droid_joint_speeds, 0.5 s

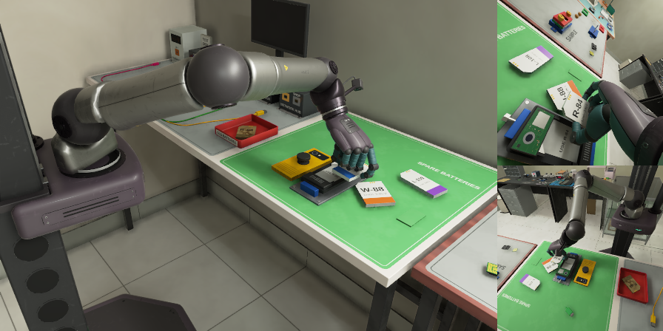R joints 58 68 73 85 -101 88 111, 576 -265 56, 0 0 -100, 9 -100 0, 31, tips 15 16 110, 15 78 112, 6 45 63, -11 43 56, -22 42 51. Torso joints 602. Camera -62 -857 572, 44 74 -51, 85 -52 0

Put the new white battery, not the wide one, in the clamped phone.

[-0.06, 0.03, 0.01, 0.15, -0.03, 0.03, 0.15, 0.84, 0.000, 0.000, 0.000, 0.000, 0.000, 0.000, 0.000, 0.000, 0.000, 0.000, 0.000, 0.000, 0.000, 0.000, 0.000, 0.000]
